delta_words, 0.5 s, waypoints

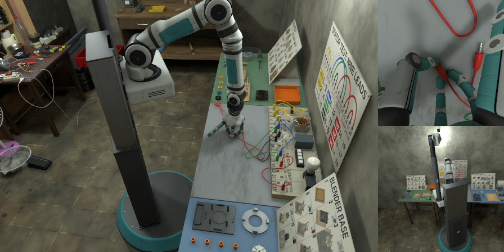R 149 1000 1082, -7 99 11, 51 13 -85, 28, tips 0 -22 147, 111 -36 131, 13 18 146, -13 17 146, -113 -37 129. Base. Camera 1017, -5 66 75, 100 7 0

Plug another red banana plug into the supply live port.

R left 4 down 2 away 4 tipaway 0 close 5t500504498i497501502m499499499r501499499l505502504 B500500500
